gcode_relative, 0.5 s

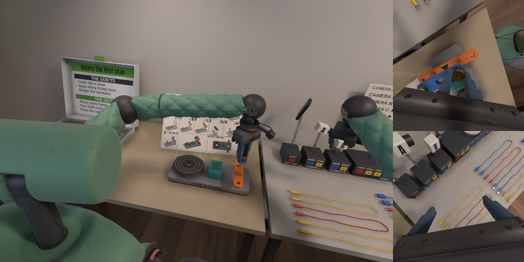R 653 -711 255, 32 -35 -88, -53 -84 14, 110. L 599 -329 187, 0 0 -100, -76 65 0, 26. Base. Camera -105 -267 679, 85 16 -50, 21 -98 6

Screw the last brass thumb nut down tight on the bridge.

T2 G91 G1 X0.0 Y-0.4 Z-0.1 A0.0 B-0.1 C-58.6 S20.4
